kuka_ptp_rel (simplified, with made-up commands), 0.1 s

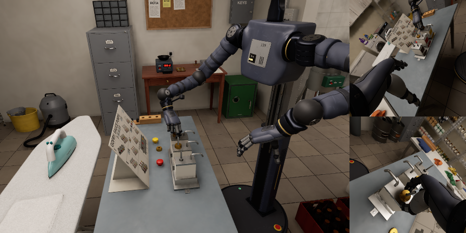R joints 29 26 -36 78 -109 76 110, 500 -136 149, -1 0 -100, -2 100 0, 39, tips 15 20 125, 23 73 126, 7 74 125, -10 40 66, -21 39 60. L joints 74 91 -91 109 114 -46 -51, 420 381 327, 0 0 -100, -57 82 0, 96, tips 15 12 123, 21 -106 124, 4 -106 125, -13 -107 122, -28 -104 102. Torso joints 934. Base. Camera 934 839 807, -36 -81 -46, -91 41 -2

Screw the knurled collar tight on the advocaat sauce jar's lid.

R: PTP_REL {A1 0.05, A2 -0.04, A3 0.00, A4 -0.14, A5 0.02, A6 0.01, A7 -0.08}
R: GRIP(27.7)
R: SET_index({index_x -0.1, index_y -1.1, index_z 0.0})
L: PTP_REL {A1 0.00, A2 -0.08, A3 0.01, A4 -0.06, A5 -0.03, A6 -0.02, A7 0.06}
